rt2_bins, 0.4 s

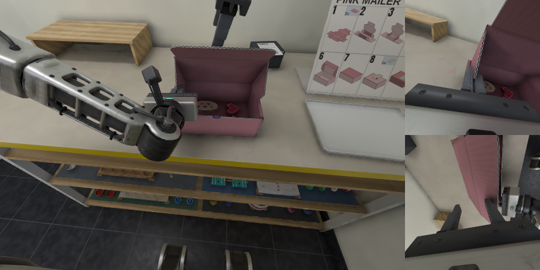R 485 7 255, 34 21 -92, -94 0 -34, 55. L 491 102 111, 98 3 -20, 4 -100 3, 2. Base. Head 5 50. Camera 117 7 373, 64 6 -77, 9 -100 0

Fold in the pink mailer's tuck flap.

0 120 128 111 129 128 128 109 128 128 128 128 128 128 255 128 128 128 128 128
